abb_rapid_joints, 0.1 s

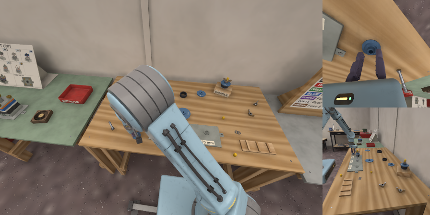R joints -66 39 -18 111 11 39 -26, 351 380 30, -1 0 -100, -77 64 1, 29. Torso joints 508. Base. Camera 17 194 653, 65 8 -76, 12 -99 0
MoveAbsJ [-65.5,38.7,-17.9,111.1,10.9,39.0,-26.4], vmax, fine, tool0;
g_MoveTo 29.1;
Set_torso [508.1];
Set_base [0.0,0.0,0.0];

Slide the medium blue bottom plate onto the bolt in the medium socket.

MoveAbsJ [-64.7,39.6,-17.2,111.3,11.7,37.6,-26.7], vmax, fine, tool0;
Set_base [0.0,-0.2,0.0];
